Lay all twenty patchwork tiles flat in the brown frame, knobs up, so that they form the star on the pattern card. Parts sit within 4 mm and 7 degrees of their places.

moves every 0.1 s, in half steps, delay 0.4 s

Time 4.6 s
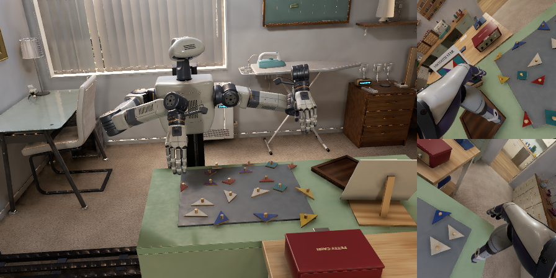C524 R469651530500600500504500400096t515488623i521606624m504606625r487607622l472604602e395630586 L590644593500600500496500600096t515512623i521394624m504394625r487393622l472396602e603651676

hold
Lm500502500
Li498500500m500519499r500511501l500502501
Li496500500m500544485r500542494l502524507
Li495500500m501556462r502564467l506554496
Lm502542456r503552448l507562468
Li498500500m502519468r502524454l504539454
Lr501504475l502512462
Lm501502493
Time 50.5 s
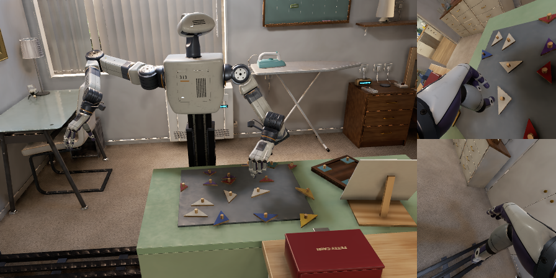C524 R344666616500600500433500426096t515488623i521606624m504606625r487607622l472604602e345592713 L541682560501600500561499579012t515473625i515434626m506457574r490460566l479461559e575676644

hold
hold
L500500500
L500508500
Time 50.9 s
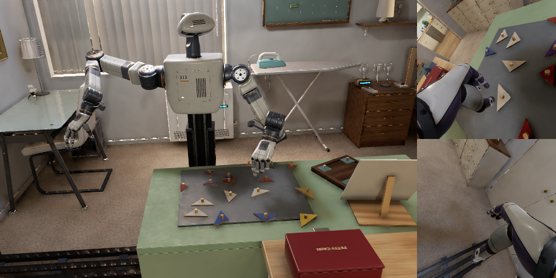C524 R344666616500600500433500426096t515488623i521606624m504606625r487607622l472604602e345592713 L542682561500600500558500582012t515473625i515434626m506457574r490460566l479461559e573678645

L500526500
L500544500
L500552500
L500548500
L500538500
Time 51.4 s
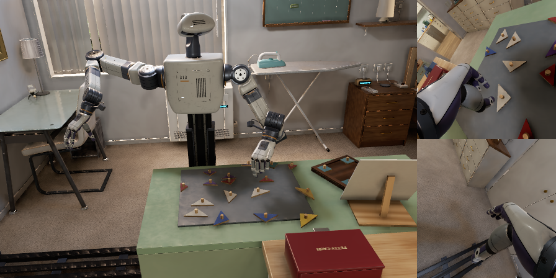C524 R344666616500600500433500426096t515488623i521606624m504606625r487607622l472604602e345592713 L542683561500600500557500582012t515473625i515434626m506457574r490460566l479461559e573678646

L500524500
L500512500
hold
hold
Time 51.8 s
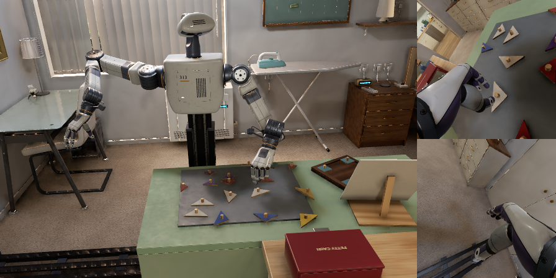C524 R344666616500600500433500426096t515488623i521606624m504606625r487607622l472604602e345592713 L542691561500600500557500582012t515473625i515434626m506457574r490460566l479461559e572680650

hold
L500510500
L500520500t500498500i500501500
L499524501
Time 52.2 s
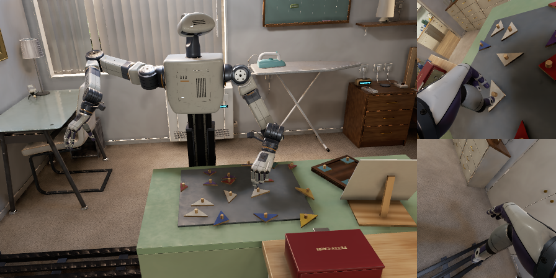C524 R344666616500600500433500426096t515488623i521606624m504606625r487607622l472604602e345592713 L542695561500600500557500582012t515473625i515434626m506457574r490460566l479461559e571680651

L500520500t500494500i500507500
L500516500
L500510500t500495500i501507500
L500506500t500495500i501508500
L500504500t500495500i501507500
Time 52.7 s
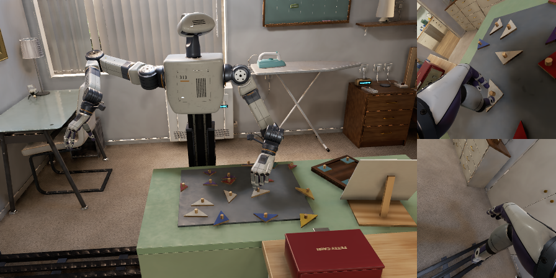C524 R344666616500600500433500426096t515488623i521606624m504606625r487607622l472604602e345592713 L542698561500600500557500582010t515471625i515435626m506457574r490460566l479461559e571681653

Lt500497499i500505498
Lm500500498r500500498l500500499
Li501504498l500500498
Lm500500497r500500497
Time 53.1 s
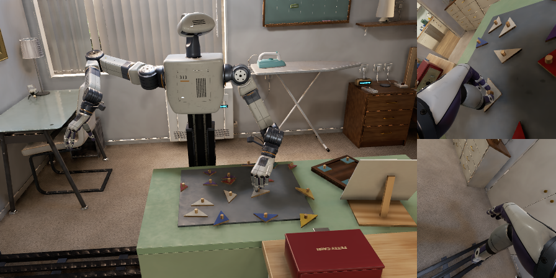C524 R344666616500600500433500426096t515488623i521606624m504606625r487607622l472604602e345592713 L542700561500600500557500582002t515466625i516442627m506457574r490460566l479461559e571681653

Lr500499498l501500498
L500488500
L500470500
L514452503500494500500e505496490
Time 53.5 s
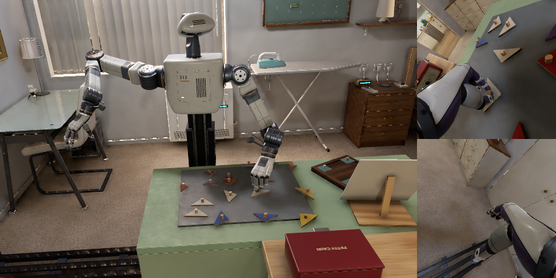C524 R344666616500600500433500426096t515488623i521606624m504606625r487607622l472604602e345592713 L542700561500600500557500582002t515467625i516443626m506457573r490460565l478461559e571681654

L536446512500480500500
L566452520500468500500
L590468528500464500500
L607482534500462500500
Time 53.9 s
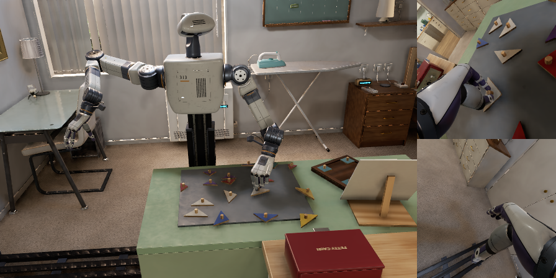C524 R344666616500600500433500426096t515488623i521606624m504606625r487607622l472604602e345592713 L542697561500600500557500582002t515467625i516443626m506457571r490459563l479461557e571681652

L611492536500462500500
L611498536500460500500e511498547
L608500536503460500500e506500541
L608502536503460500500
